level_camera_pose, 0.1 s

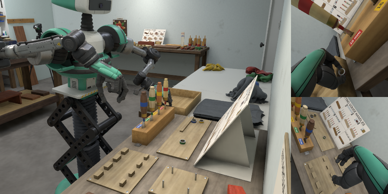R -115 270 794, 0 100 0, 99 0 14, 34, tips 15 22 125, 24 71 126, 6 71 126, -10 41 66, -21 39 59. L 121 491 1295, 39 91 17, -83 26 50, 7, tips 15 -31 124, 15 -62 125, 7 -44 67, -10 -40 59, -21 -40 54. Base. Camera 524, 0 32 95, 100 0 0
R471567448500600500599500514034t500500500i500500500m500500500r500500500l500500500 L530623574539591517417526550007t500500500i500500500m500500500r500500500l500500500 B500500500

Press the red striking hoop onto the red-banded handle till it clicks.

L529618573539591517417526550000t501493499i501507499m500500498r500500499l500499499
